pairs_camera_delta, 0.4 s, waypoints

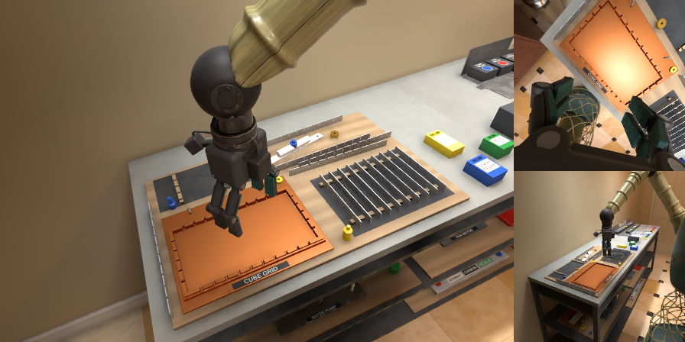R -17 61 535, 9 73 68, 59 -59 56, 91. Base. Camera 1490, -9 -73 -68

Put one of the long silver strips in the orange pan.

position x=+30 y=-45 z=+86 rotation rx=-0.7 ry=-8.5 rz=-7.7 grip=-74 | base forward=+0 left=+0 turn_left=+0.0
